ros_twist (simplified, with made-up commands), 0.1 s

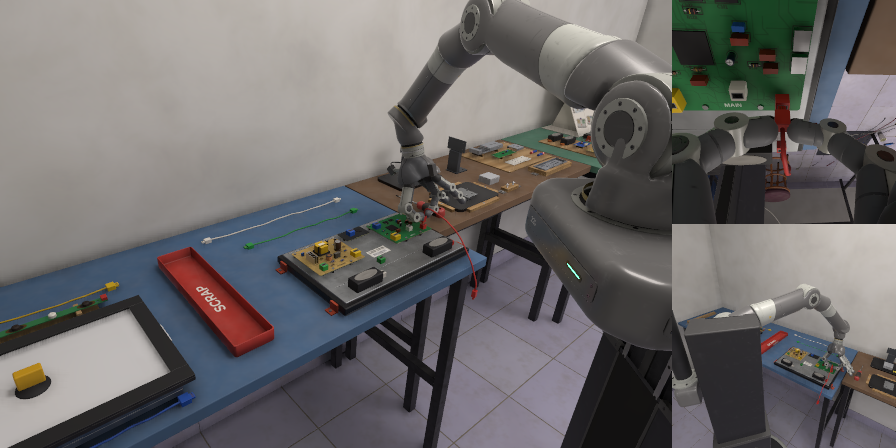R 196 -604 872, -24 20 -95, -77 -63 6, 7, tips 0 -17 157, 30 126 155, 0 13 159, -30 126 155. Base. Camera 441 544 1447, 0 -89 -46, -100 -1 3

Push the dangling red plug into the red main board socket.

twist: {linear: {x: -0.007, y: 0.005, z: -0.011}, angular: {x: 0.00, y: 0.00, z: 0.00}}
gripper: {position: 0.000}
thumb: {thumb_x: 0.000, thumb_y: 0.000, thumb_z: 0.000}
index: {index_x: 0.000, index_y: 0.000, index_z: 0.000}
middle: {middle_x: 0.000, middle_y: 0.000, middle_z: 0.000}
ring: {ring_x: 0.000, ring_y: 0.000, ring_z: 0.000}
cmd_vel: {linear: {x: 0.000, y: 0.000}, angular: {z: 0.00}}
